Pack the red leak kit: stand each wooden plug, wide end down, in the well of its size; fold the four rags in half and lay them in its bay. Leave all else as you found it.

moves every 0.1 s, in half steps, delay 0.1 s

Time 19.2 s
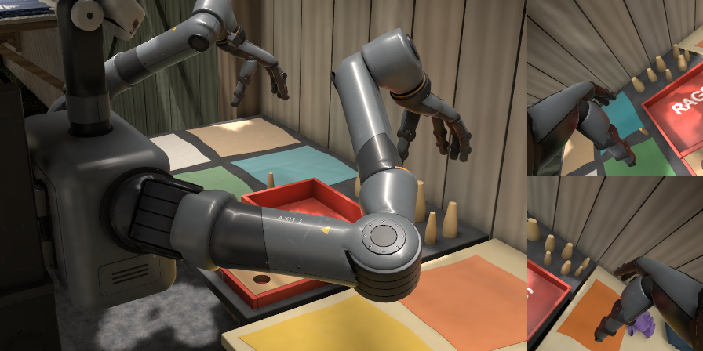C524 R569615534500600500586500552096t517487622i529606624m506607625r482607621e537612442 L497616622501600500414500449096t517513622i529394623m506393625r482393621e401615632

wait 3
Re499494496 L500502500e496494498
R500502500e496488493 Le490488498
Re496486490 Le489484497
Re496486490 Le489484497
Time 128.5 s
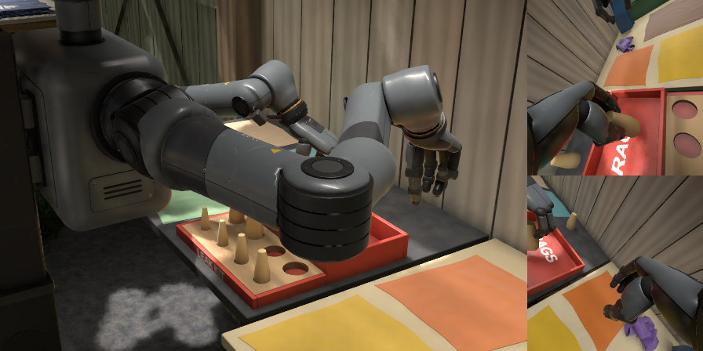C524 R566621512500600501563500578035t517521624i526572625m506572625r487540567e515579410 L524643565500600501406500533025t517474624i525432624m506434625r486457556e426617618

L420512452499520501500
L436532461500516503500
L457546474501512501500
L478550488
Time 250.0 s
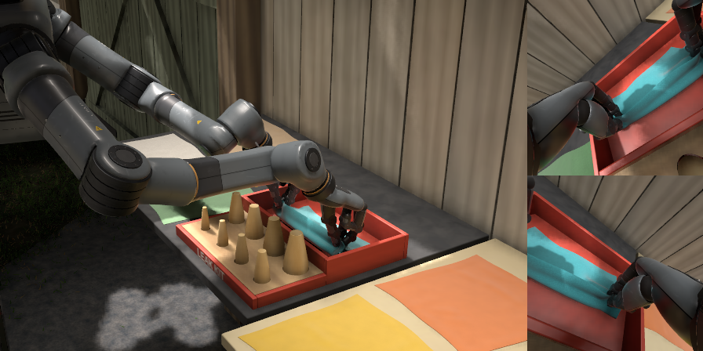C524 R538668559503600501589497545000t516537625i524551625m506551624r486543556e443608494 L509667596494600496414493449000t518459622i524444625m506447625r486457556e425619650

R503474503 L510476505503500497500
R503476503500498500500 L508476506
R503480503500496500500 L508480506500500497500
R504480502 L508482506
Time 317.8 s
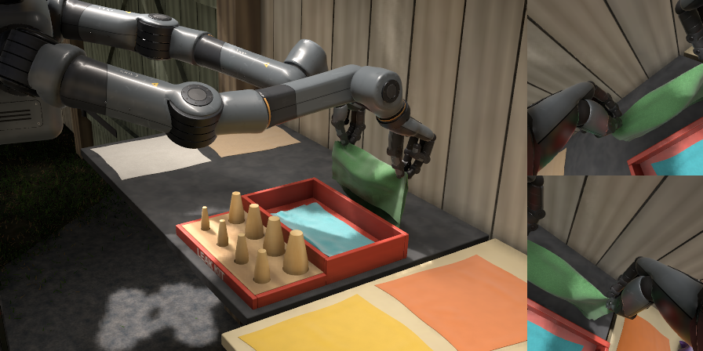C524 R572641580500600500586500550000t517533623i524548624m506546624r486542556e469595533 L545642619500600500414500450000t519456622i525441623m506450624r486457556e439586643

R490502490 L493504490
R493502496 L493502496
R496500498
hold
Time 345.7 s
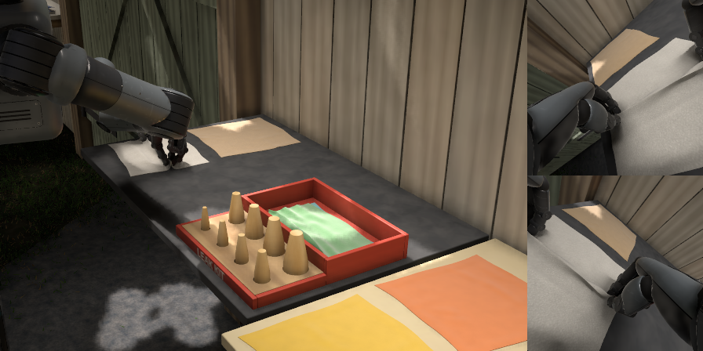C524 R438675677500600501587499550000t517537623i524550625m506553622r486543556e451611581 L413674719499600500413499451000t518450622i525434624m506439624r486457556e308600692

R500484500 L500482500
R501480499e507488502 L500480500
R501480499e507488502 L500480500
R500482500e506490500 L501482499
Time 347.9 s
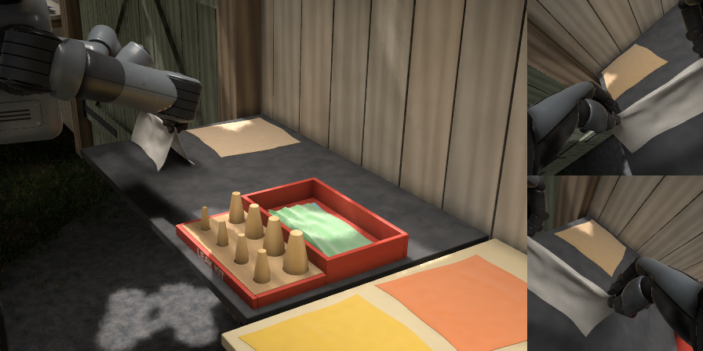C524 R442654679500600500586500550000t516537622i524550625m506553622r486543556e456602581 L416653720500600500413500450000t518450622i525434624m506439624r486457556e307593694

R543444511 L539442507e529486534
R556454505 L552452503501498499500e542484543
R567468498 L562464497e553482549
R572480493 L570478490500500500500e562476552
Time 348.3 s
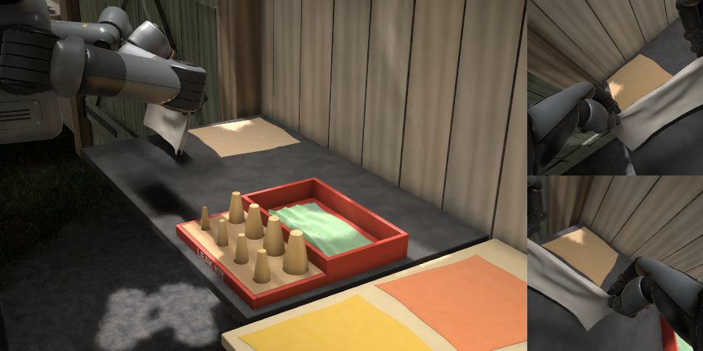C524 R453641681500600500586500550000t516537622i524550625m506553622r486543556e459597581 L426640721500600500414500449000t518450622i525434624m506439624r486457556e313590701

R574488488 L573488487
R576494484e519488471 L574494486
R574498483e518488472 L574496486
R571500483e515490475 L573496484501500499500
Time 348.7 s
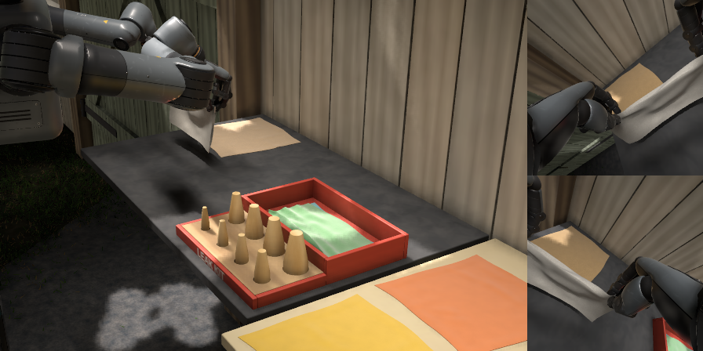C524 R469639678500600500586500550000t516537622i524550625m506553622r486543556e463594575 L442638718499600500414499450000t518450621i525434624m506439624r486457556e328584712

R570500484 L570498484
R567500484 L564498490500498497500e566486521
R561500484e507496490 L561498489e555548515
R561500484e508496485 L561500484
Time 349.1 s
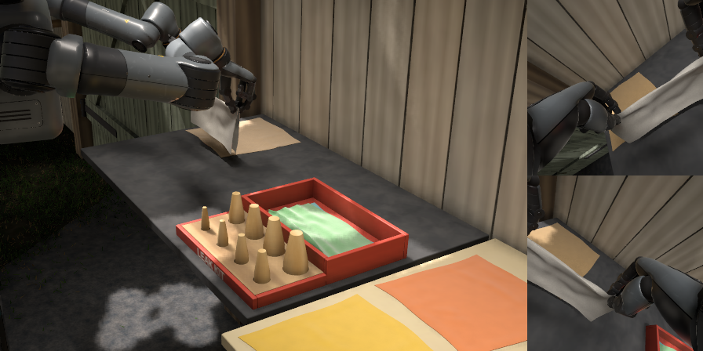C524 R484638675499600500586501550000t516537622i524550625m506553622r486543556e466592571 L457638715500600500414500449000t518450621i525434624m506439624r486457556e345575718

R567502484e508496485 L567502481
R574500483e508492488 L574502480
R576500481 L576502479
R574500477 L573502476
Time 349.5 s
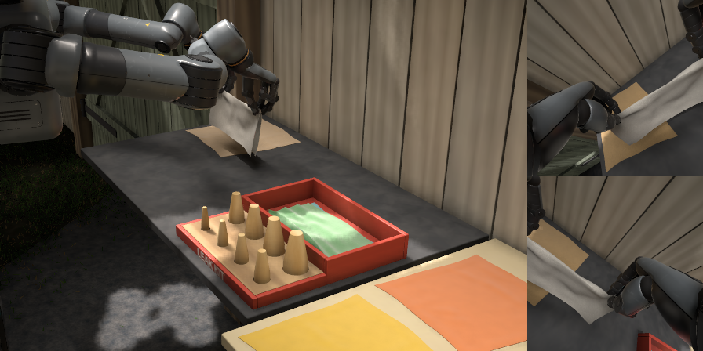C524 R499639672499600500586501550000t516537622i524550625m506553622r486543556e467591568 L471638712500600500414500449000t518450621i525434624m506439624r486457556e359590720

R570500473 L572500471
R568500467 L569500466
R565500461 L565500461
R562500455 L561500454
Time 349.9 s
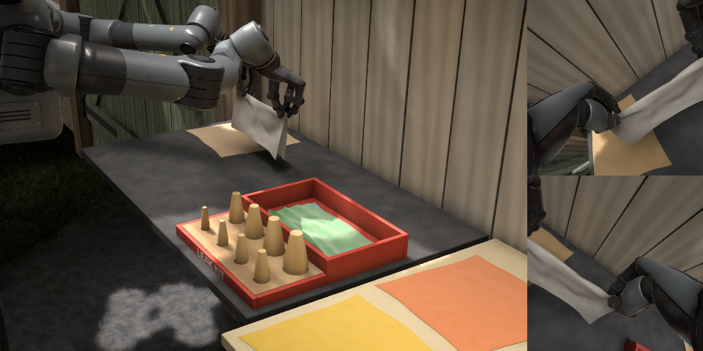C524 R512639667499600500586501550000t516537622i524550625m506553622r486543556e468590565 L485639707500600499414500449000t518450621i525434624m506439624r486457556e376599717

R558500451 L557500450
R553502448e510494466 L553500445501502499500
R550502445 L550502442
R549500447 L550502442e560504471
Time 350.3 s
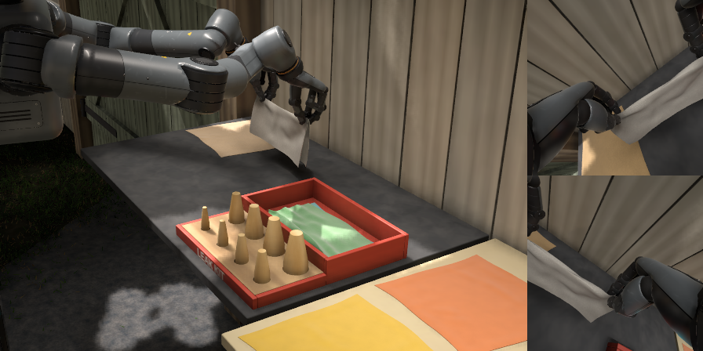C524 R527639655500600500586500550000t516537622i524550625m506553622r486543556e470590558 L499639694500600500414500450000t518450621i525434624m506439624r486457556e390604711

R547500445 L550502442500500500500
R549500444 L550500442
R549502441499500499500 L546502441
R549502441 L546500441
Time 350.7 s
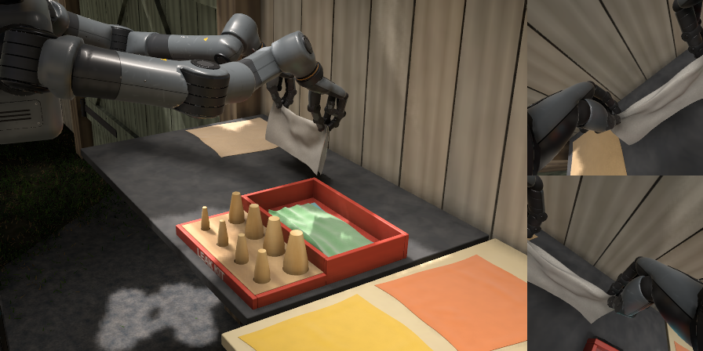C524 R537639643500600500586500550000t516537622i524550625m506553622r486543556e471589551 L510640682500600500414499450000t518450621i525434624m506439624r486457556e403605704

R546500441 L545500439
R542500439e503492468 L543500438
R542500436 L542502436501500499500
R540500435 L539500436
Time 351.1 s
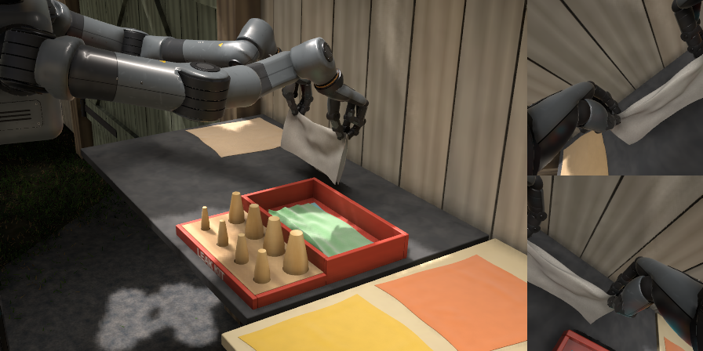C524 R547639629500600500586500550000t516537622i524550625m506553622r486543556e472589544 L520640669500600500414499450000t518450621i525434624m506439624r486457556e415605695

R538502435 L538500435e543490452
R538500435 L538500435e541486451
R536500436 L536500433e540486446
R535502435 L536500433
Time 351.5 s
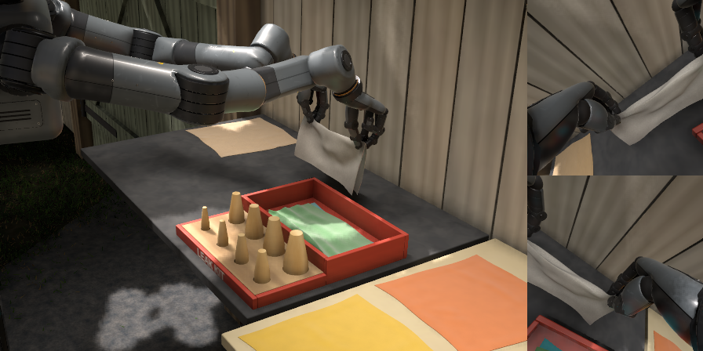C524 R556639615500600500586500550000t516537622i524550625m506553622r486543556e472588538 L528640654499600500414500450000t518450621i525434624m506439624r486457556e424603684

R536502433 L536500433
R538500435 L536500433
R536500436 L536500433
R535500438 L535500438e528472433
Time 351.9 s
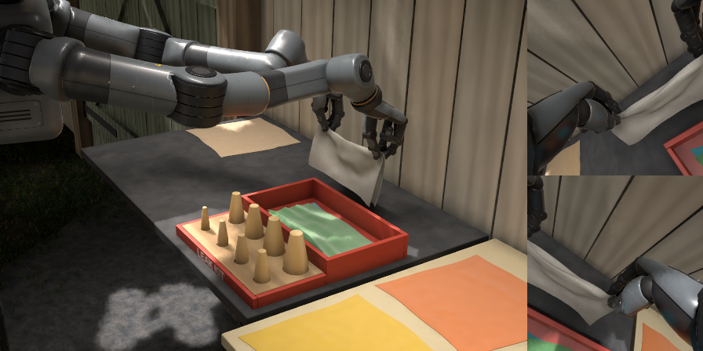C524 R564640601500600500586500550000t516537622i524550625m506553622r486543556e471588533 L536641640499600500413499450000t518450621i525434624m506439624r486457556e432600670

R533500436 L533500439500498497500e525468430
R530500442500500500500 L532498443
R524502447 L526498446
R519502453 L519500453
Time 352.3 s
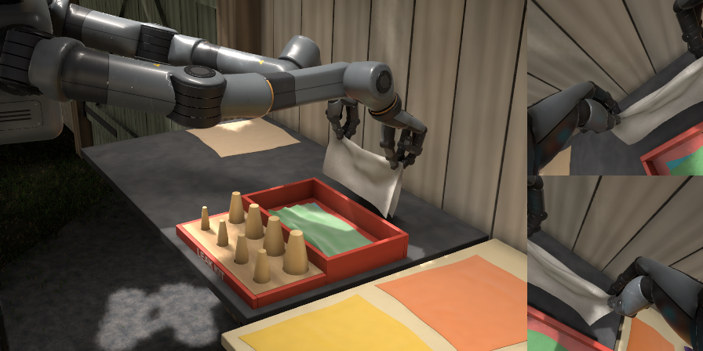C524 R571640588500600500586500550000t516537622i524550625m506553622r486543556e471587532 L543641627500600500414500449000t518450621i525434624m506439624r486457556e438594654

R510502458 L510500458
R501502466 L503500468e500488467
R495502474e495494477 L495502474e502492493
R492502483 L493502484
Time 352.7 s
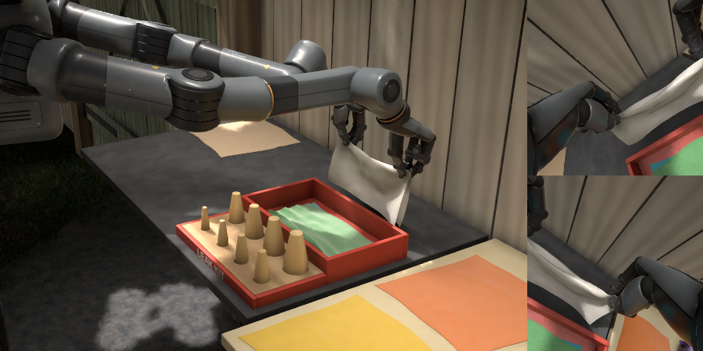C524 R572641580500600500586500550000t516537622i524550625m506553622r486543556e471587529 L545642619500600500414500449000t518450621i525434624m506439624r486457556e439590641

R492500491 L492502491
L494502497
R497500500
hold
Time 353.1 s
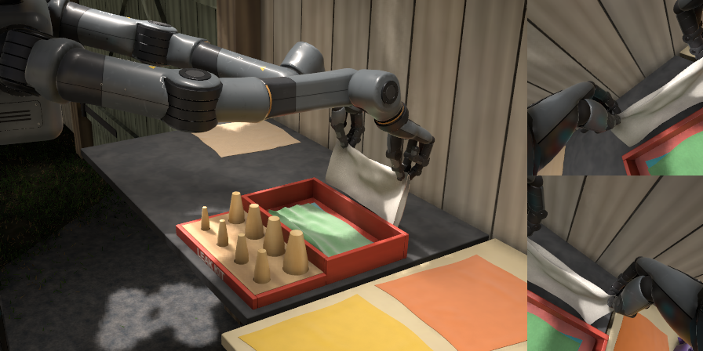C524 R571641578500600500586500550000t516537622i524550625m506553622r486543556e470587526 L543642616500600500414500449000t518450621i525434624m506439624r486457556e439590642

hold
hold
hold
hold
hold
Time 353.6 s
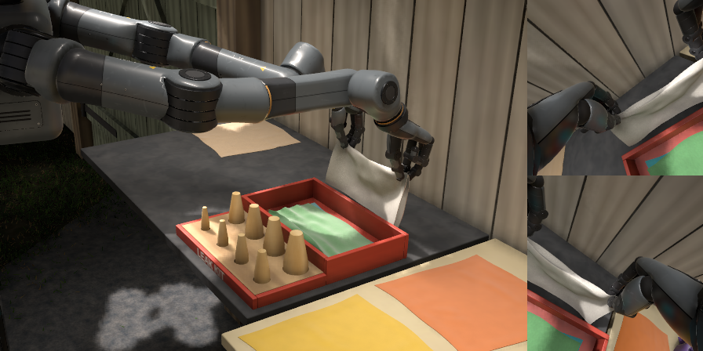C524 R571641578500600500586500550000t516537622i524550625m506553622r486543556e470587525 L543642616500600500414500449000t518450621i525434624m506439624r486457556e439590642

hold
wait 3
R499500499 L497500500
R497502497 L494502497
R492504494 L492504497
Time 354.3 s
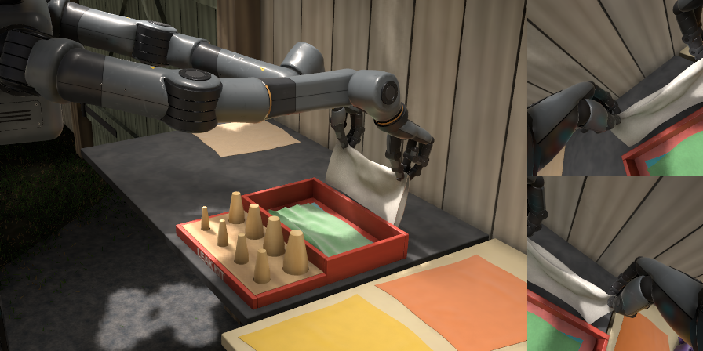C524 R571641577500600500586500550000t516537622i524550625m506553622r486543556e470587525 L543642616500600500414500449000t518450621i525434624m506439624r486457556e439590642

R488506492 L489506494
R483508491 L485510492
R482510489 L481512488
R478514488 L476516486
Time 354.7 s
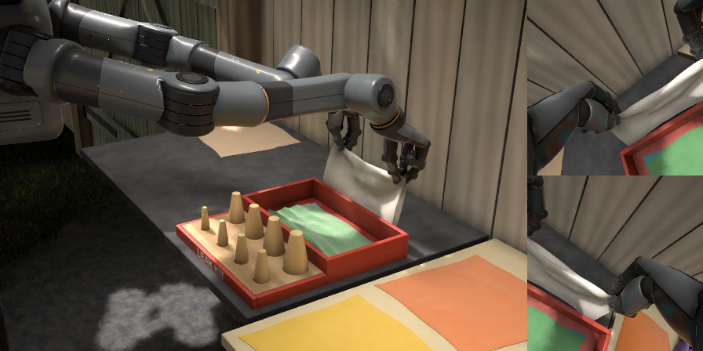C524 R569643576500600500586500550000t516537622i524550625m506553622r486543556e468587521 L541644615500600500414500449000t518450621i525434624m506439624r486457556e438592645

R475516485 L475518488
R475518485 L475520488
R475518485 L475520485
R475520485500500503500 L476520486500500503500
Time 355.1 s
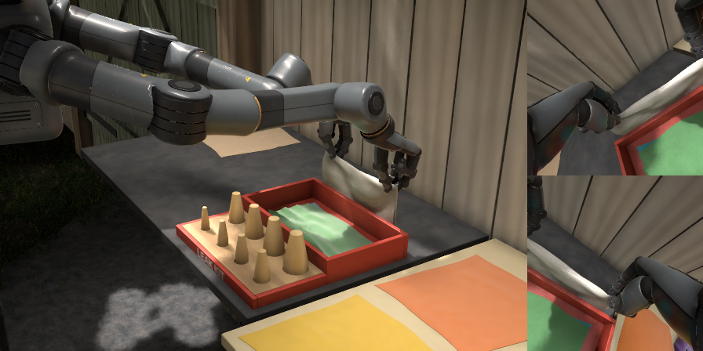C524 R564646573500600500586500550000t516537622i524550625m506553622r486543556e466588515 L536647612500600500414500449000t518450621i525434624m506439624r486457556e437596649

R476520486 L476522486
R476522486 L476524486
R478522488499500501500 L478524488499502501500
R476522486 L476522489
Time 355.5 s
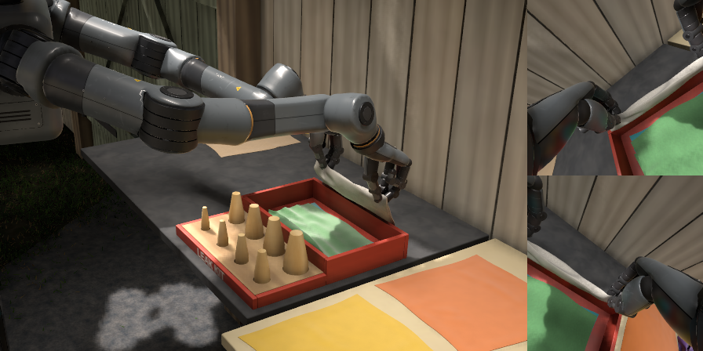C524 R559651570499600500586501550000t516537622i524550625m506553622r486543556e463590509 L530652609499600500414499449000t518450621i525434624m506439624r486457556e436600651

R476522486499498501500 L476522486499500501500
R476524486500500503500 L476524486498500504500e496508504
R476522486500500503500 L476522486
R476522486497500503500 L476522486
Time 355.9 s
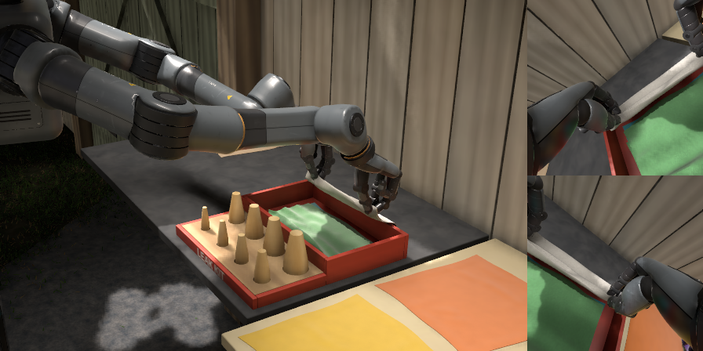C524 R554655567498600499586502551000t516537622i524550625m506553622r486543556e460591505 L526656606498600499414498450000t518450621i525434624m506439624r486457556e435603653

R478520488497500503500 L476524486497500503500
R476522486498500504500 L478522488498500504500
R476522486498500504500 L478522488498500504500
R476522486498500504500 L476522486
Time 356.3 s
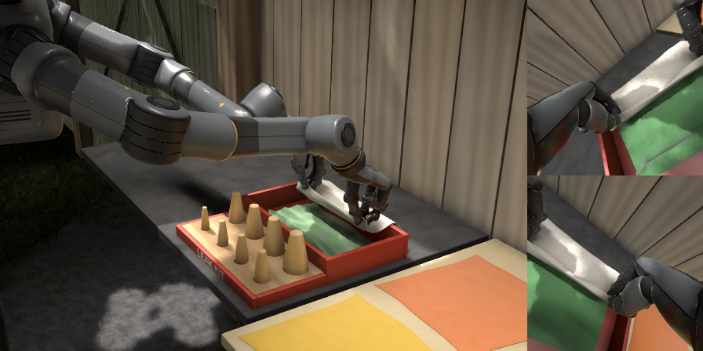C524 R549661564496600498586505550000t516537622i524550625m506553622r486543556e458591502 L520662603496600498414495450000t518450621i525434624m506439624r486457556e433606654

R476520486e492492486 L475520485497500503500
R475518485497500503500e492490486 L475518485498500504500
R475514485497500503500e489498485 L475518485498500504500
R475514488498500504500 L476516486
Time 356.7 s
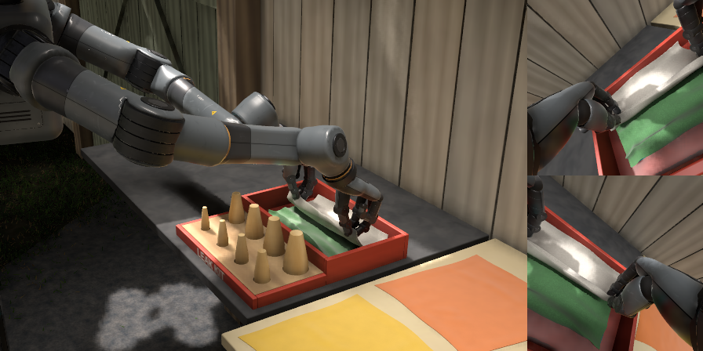C524 R543665561494600496586508550000t516537622i524550625m506553622r486543556e456590499 L515666600493600496414492450000t518450621i525434624m506439624r486457556e432609654

R479512487 L479514489497500503500
R483510491 L483510491
R486508494499500501500 L488506492
R492506497 L490506495
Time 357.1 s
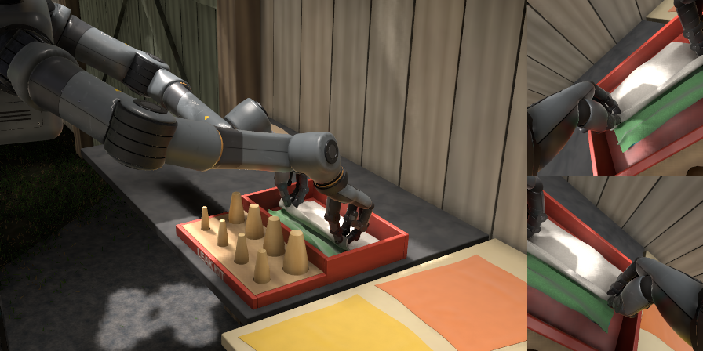C524 R539668558492600495586509550000t516538622i524550625m506553622r486543556e453591496 L511669597492600495414490450000t518450621i525434624m506439624r486457556e430612654

R494504497 L494504497
hold
hold
hold
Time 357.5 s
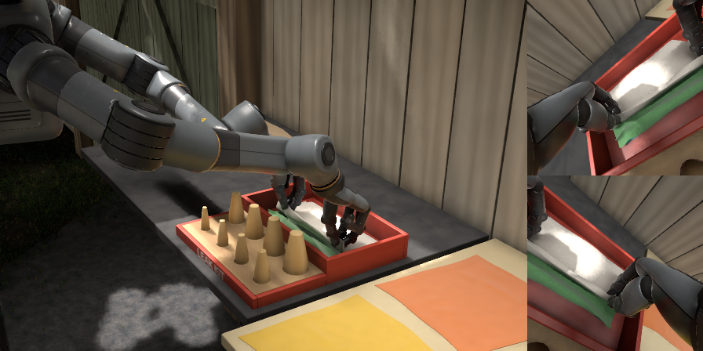C524 R537669557491599495586510550000t516538622i524550625m506553622r486543556e452591495 L509670597492599495414490450000t518450621i525434624m506439624r486457556e430612654

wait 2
R499500499 L497500500
R497502497 L496502498500500503500
R493504496500500503500 L493506496
R490506495498500504500 L492506494499500501500
R489508494 L489508494497500503500
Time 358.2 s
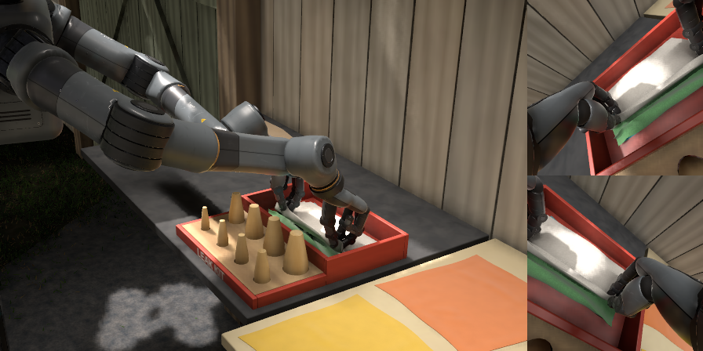C524 R536669557490599495586511550000t516538622i524550625m506553622r486543556e452590495 L508670596490599494414489450000t518450621i525434624m506439624r486457556e430613654

R489508494497500503500 L489506494
R492506494 L492504494500500503500
L496504496
R499500499 L499502499
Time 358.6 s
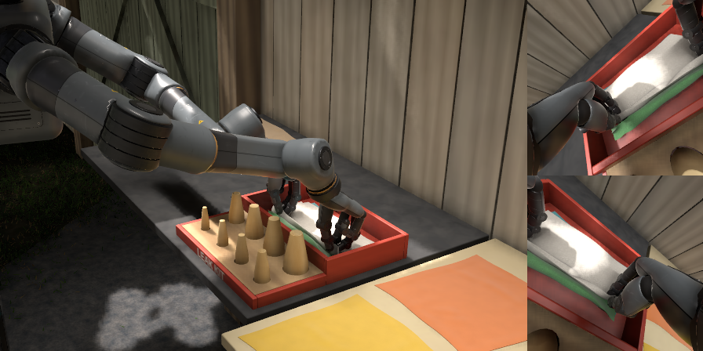C524 R535671556488599493586513550000t516538622i524550625m506553622r486543556e452590494 L506672595489599493414487450000t518450621i525434624m506439624r486457556e429614653

hold
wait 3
Rt502513495i499490496m500499499r500500501 Lt501492496m500506498r500501501
Rt501504498i500500499m500505501r500499505 Lt500504500i500503500m500501499r500502504
Rt501493501i501512500m500512503r500497507 Lt499518502i500500501m500496501r500502506
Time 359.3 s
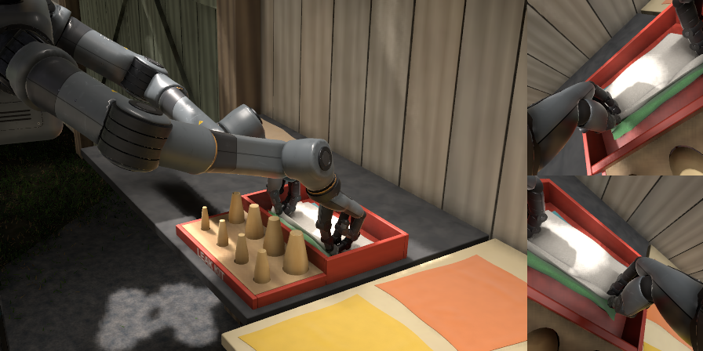C524 R534671555488599493586514550000t516538622i524550625m506553622r486543556e452590494 L506672595488599494414487450000t518450621i525435624m506439624r486457556e429614653

Rt501490501i501515500m500513503r500499506 Lt499522502i500498501m500494501r500503507
Rt501488502i501515500r500500506 Lt499519502r500501507
Rt500494501i501508500r500500504
Ri500502500 Lt500503500
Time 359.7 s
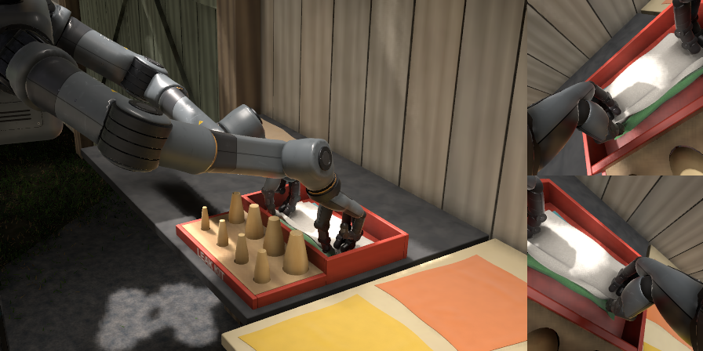C524 R534671555488599493586514550020t517529623i525564625m506566625r487541564e452590494 L506672595488599494414487450019t517470624i525434625m506434625r487460564e429614653

hold
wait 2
R499498499 L499498499
R496498498 L496496498
R494494497 L494494497
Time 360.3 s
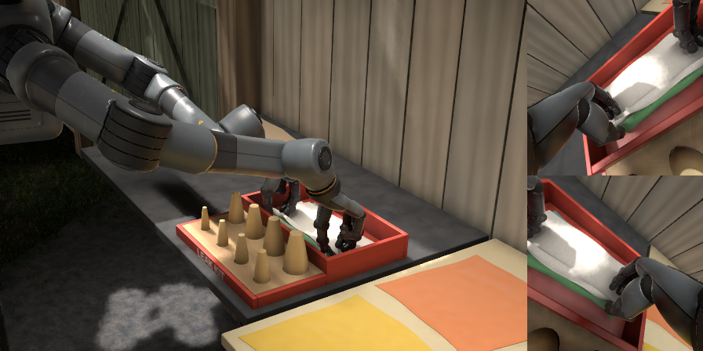C524 R534671555488599493586513550024t517527624i525566625m506567625r487540567e451590494 L506672594488599494414487450023t517473624i525433625m506434625r487460567e429614653

R494490497 L494492497
R494486497 L494488497
R494484497 L494482497e504492507
R494476497 L494476497e507488507
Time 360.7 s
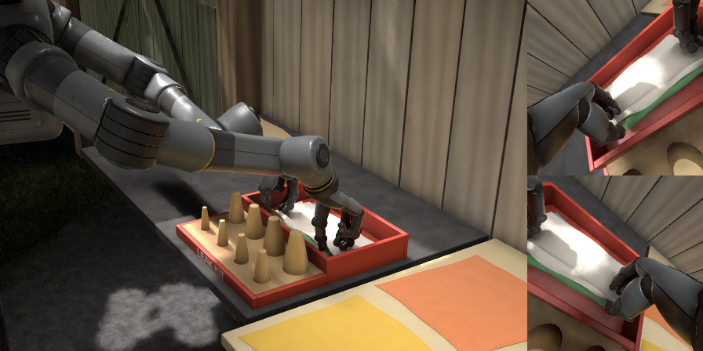C524 R533669555488599493586513550024t517527624i525566625m506567625r487540567e451589493 L505670594488599493414487450023t517473624i525433625m506434625r487460567e429614654

R499468499 L497470500
R501456501 L501458501499500501500
R505444506 L507444504
R511442506 L510442505
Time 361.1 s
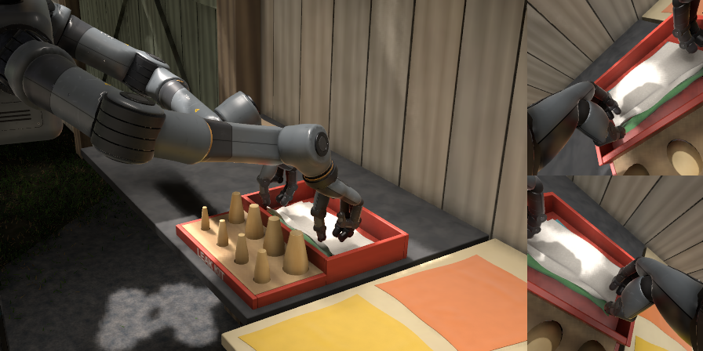C524 R533662554489599493586513550024t517527624i525566625m506567625r487540567e450585491 L505663594488599493414486450023t517473624i525433625m506434625r487460567e430611655

R512450508 L511450506
R510466505 L510466505
hold
L500496500
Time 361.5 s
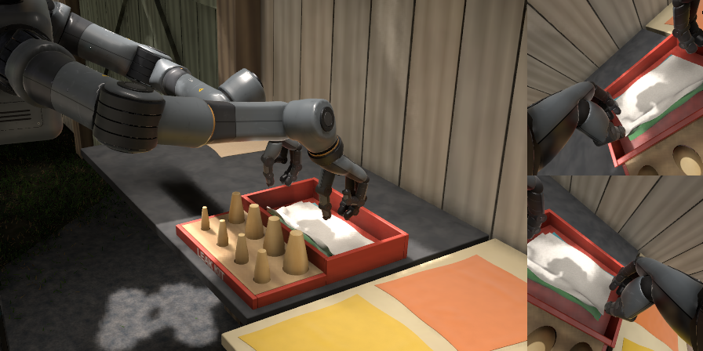C524 R535652556489599493586513550024t517527624i525566625m506567625r487540567e451582491 L507653595488599493414486450023t517473624i525433625m506434625r487460567e432607656

hold
R499500501
hold
hold
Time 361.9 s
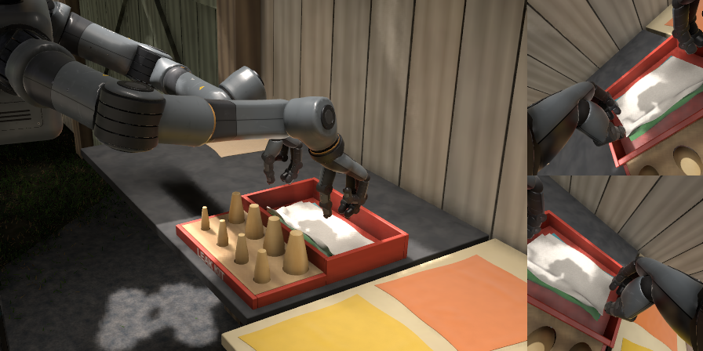C524 R535652556488599493586513550024t517527624i525566625m506567625r487540567e451582491 L507652595488599493414486450023t517473624i525433625m506434625r487460567e432607656

hold
B500500504
B500500516
B500500533
R500498506 L500500506 B500500550
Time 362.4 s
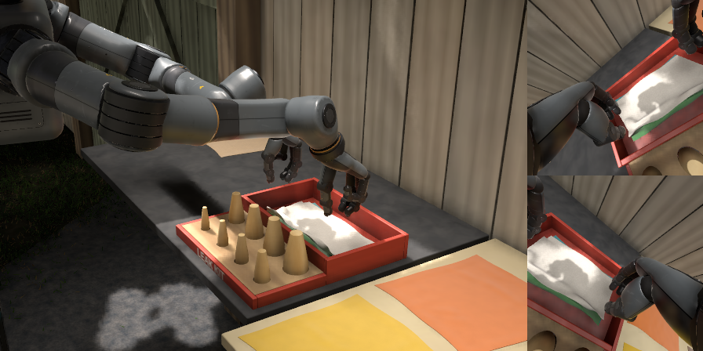C524 R536652558488599493585513551024t517527624i525566625m506567625r487540567e452582493 L507652597488599493415486449023t517473624i525433625m506434625r487460567e431607657

R501498507499498501500 B500500562
R501498507 B500500568
L500500503500498500500 B500500569
B500500565
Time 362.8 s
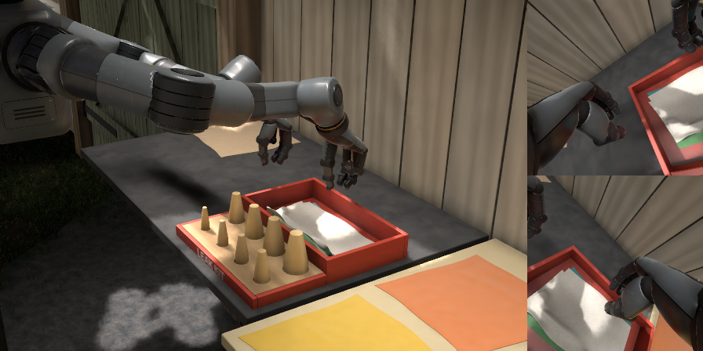C524 R539652594489599491573514567024t517527624i525566625m506567625r487540567e467582510 L503652626490599491427486433023t517473624i525433625m506434625r487460567e419607668

R499500499 B500500558
R499500499 B500500546
B500500530
R500500494 L499500496 B500500512
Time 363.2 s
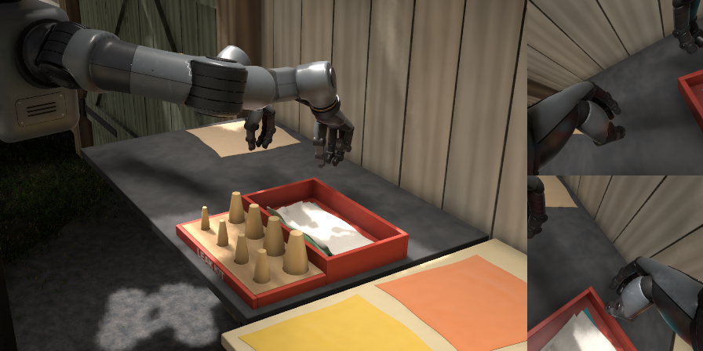C524 R535652622491599489561514578024t517527624i525566625m506567625r487540567e480582530 L495652648491599489439486422023t517473624i525433625m506434625r487460567e404607676

L502500493500502500500
hold
hold
hold
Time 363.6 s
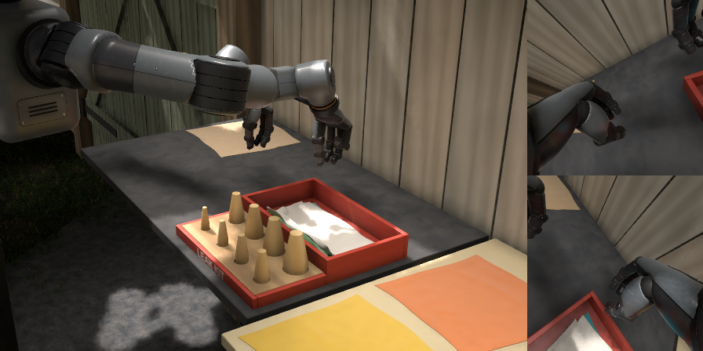C524 R535652623491599489560514579024t517527624i525566625m506567625r487540567e481582532 L494652648491599489439486422023t517473624i525433625m506434625r487460567e402607677

hold
hold
L499498499
hold
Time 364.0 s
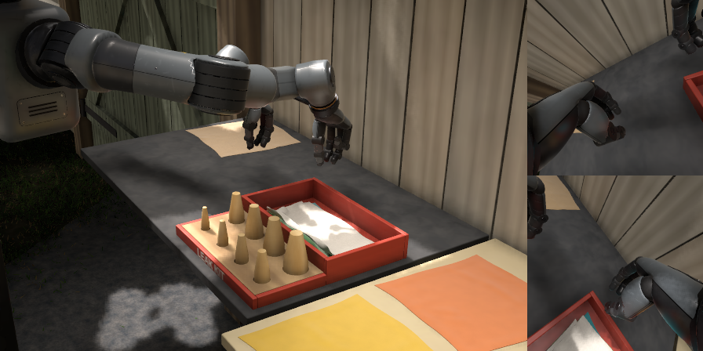C524 R535652623491599489560514579024t517527624i525566625m506567625r487540567e481582532 L494652648491599489439486422023t517473624i525433625m506434625r487460567e403607677

hold
R497500506t500499500i500502500m500502500 L498500507t500502500i500498500m500498500
R494500511500502500500t500493500i501508500m500507500 L497500514500502500500t500508500i501493500m500492500
R488500519500504500500t500487500i501513500m500512500 L493500525500504500500t500513500i501488500m500487500
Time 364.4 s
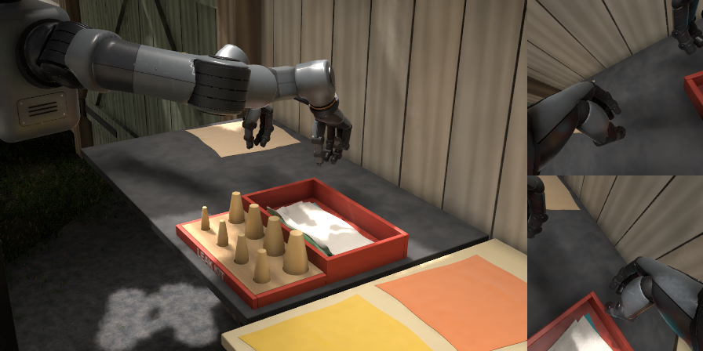C524 R535652623491599489560514578025t517526624i525567625m506568625r487540567e481582532 L494652649491599489439486422025t517474624i525432625m506432625r487460567e402607677

R482500530501506499500t500483500i502516500m500516500 L489500538500506500500t500516500i502484500m500484500
R474500543501508499500 L484498553501508499500
R470500553501510499500 L482498569501508499500
R465500562501510499500 L479500580500510500500
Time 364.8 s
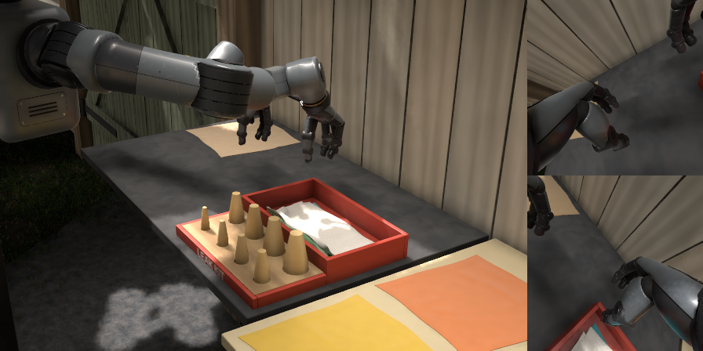C524 R531652631491599490564513575058t517510624i527584625m506584625r487540567e482584535 L492652659491599490435487425058t517490624i527416625m506416625r487460567e398608683

R461500569501512499500 L477500587500512500500e454496554
R459500571501512499500 L476500591501514499500e451492553
R458500572501512499500 L477498593501514499500e450492549
R458500572501512499500 L474500592501512499500e450492544
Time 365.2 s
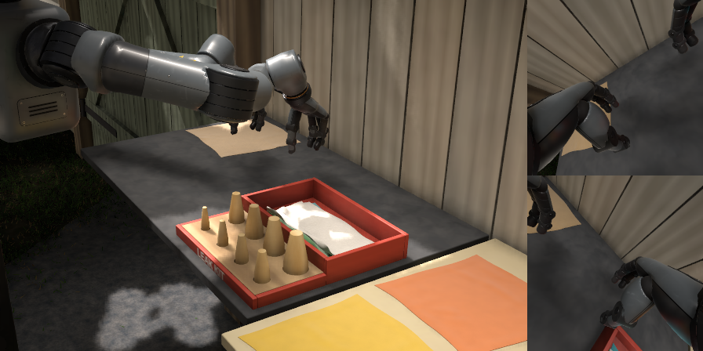C524 R522652646491599492571512570060t517508624i527585625m506585625r487540567e484589544 L487652678491599492428488431060t517491624i527415625m506415625r487460567e389608694

R458502572503514497500 L474500592501512499500e450492541
R461500572503514497500 L477498593500512497500e453490535
R459502571501512499500 L476500591499512499500e455490531
R458500572501512499500 L474500592501512499500e458486528
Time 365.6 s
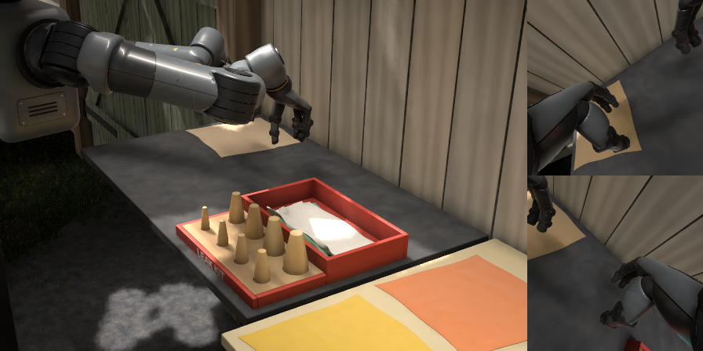C524 R513652662492599494578510562060t517508624i527585625m506585625r487540567e485594556 L482652698492599494422490438060t517491624i527415625m506415625r487460567e378606703

R458502572500512497500 L474500592501514499500
R459500574502512496500 L477498593500514497500
R458502572503514497500 L477500593500512497500
R459508576501514499500e477508578 L477504593501510499500
